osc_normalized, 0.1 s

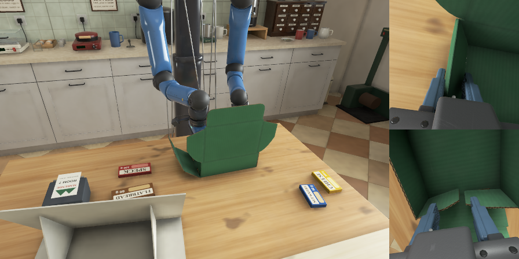R 478 -105 81, -7 0 -100, 100 3 -7, 52. L 483 122 48, 58 0 -82, 1 -100 1, 30. Base. Camera 1283 -342 683, -82 23 -52, 26 97 2

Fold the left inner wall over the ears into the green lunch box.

[0.000, 0.000, 0.000, 0.002, -0.004, 0.003, -0.16, -0.001, 0.029, -0.014, 0.034, 0.005, -0.004, 0.97, 0.000, 0.000, 0.000]
